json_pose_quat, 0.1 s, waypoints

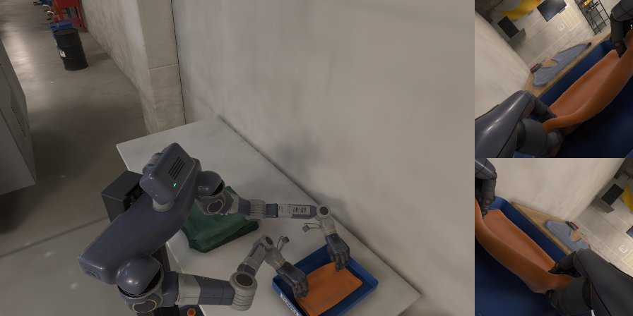R 495 178 35, 40 -14 -91, 86 -30 42, 2, tips 13 40 123, 27 55 125, 4 58 126, -13 51 122, -27 51 109. L 610 349 34, 28 -32 -91, -60 68 -42, 1, tips 19 -39 124, 20 -57 127, 5 -53 125, -13 -47 121, -27 -49 109. Base. Camera 544 -591 1231, -32 75 -59, 92 39 -1
{"right": {"position": [0.495, 0.178, 0.035], "rotation": [0.175, 0.796, 0.566, 0.125], "gripper": 0.002, "thumb": [0.013, 0.040, 0.123], "index": [0.027, 0.055, 0.125], "middle": [0.004, 0.058, 0.126], "ring": [-0.013, 0.051, 0.122], "little": [-0.027, 0.051, 0.109]}, "left": {"position": [0.610, 0.349, 0.034], "rotation": [0.077, -0.343, 0.914, -0.203], "gripper": 0.001, "thumb": [0.019, -0.039, 0.124], "index": [0.020, -0.057, 0.127], "middle": [0.005, -0.053, 0.125], "ring": [-0.013, -0.047, 0.121], "little": [-0.027, -0.049, 0.109]}, "base": [0.000, 0.000, 0.000]}

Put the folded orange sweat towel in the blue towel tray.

{"right": {"position": [0.496, 0.176, 0.035], "gripper": 0.000, "thumb": [0.019, 0.071, 0.107], "index": [0.020, 0.037, 0.117], "middle": [0.005, 0.047, 0.121], "ring": [-0.013, 0.050, 0.121], "little": [-0.027, 0.052, 0.109]}, "left": {"position": [0.611, 0.347, 0.034], "gripper": 0.000, "thumb": [0.019, -0.072, 0.107], "index": [0.019, -0.032, 0.116], "middle": [0.005, -0.042, 0.120]}, "base": [0.000, 0.000, -0.001]}
